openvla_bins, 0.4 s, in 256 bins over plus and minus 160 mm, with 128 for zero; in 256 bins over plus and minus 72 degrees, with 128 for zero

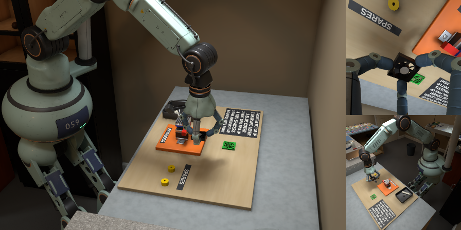R 81 66 1121, 4 85 52, 26 -51 82, 40, tips 0 -26 133, 29 13 134, -24 11 132. Base. Camera 717, -3 -87 -49

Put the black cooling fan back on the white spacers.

105 69 159 129 128 128 45 128 128 128 127 129 127 128 128 128 128 128 128
